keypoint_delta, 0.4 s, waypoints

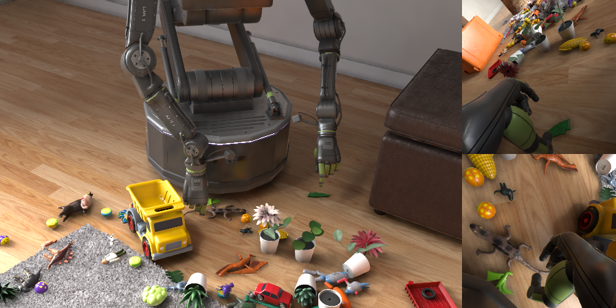R -60 1072 1417, -3 85 53, 7 53 -84, 14, tips 18 27 106, 17 67 108, 6 44 74, -10 40 66, -21 39 60. L 328 1032 1522, -4 100 -3, -2 3 100, 40, tips 15 -9 118, 15 -86 123, 6 -44 75, -10 -40 66, -21 -39 59. Camera 1119, 2 53 85, 100 -3 0

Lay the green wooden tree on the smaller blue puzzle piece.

R492448481529493505526491514t500500500i501499499m500500500r500500500l500500500 L501517502505500485502501518t500492492i501509489m500500499r500499500l501500500
